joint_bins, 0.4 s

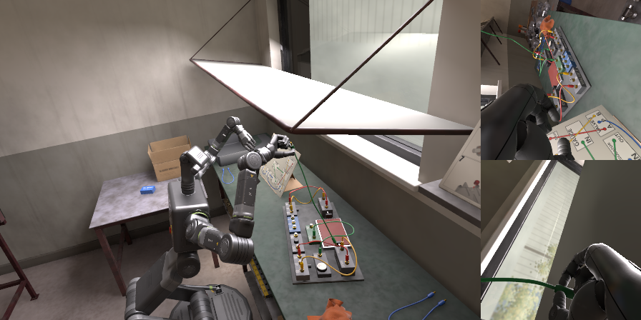R joints 148 67 -81 105 88 -51 -49, 499 -286 536, 97 -21 -10, 23 96 17, 1, tips 18 35 106, 19 56 108, 7 46 62, -10 43 56, -22 42 50. L joints 95 61 -36 84 114 -101 -77, 502 342 277, 52 -11 -85, 20 98 0, 14, tips 17 -27 106, 17 -67 108, 6 -43 74, -10 -40 67, -21 -39 60. Torso joints 175. Base. Camera 38 -1288 1025, 20 88 -42, 95 -28 -13

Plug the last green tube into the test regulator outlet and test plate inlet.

138 96 135 157 101 113 163 0 128 127 129 128 130 129 128 128 128 128 128 128 128 128 128 76 157 143 190 146 178 113 37 128 128 128 128 128 128 128 128 128 128 128 128 128 128 128 127 128 128 128
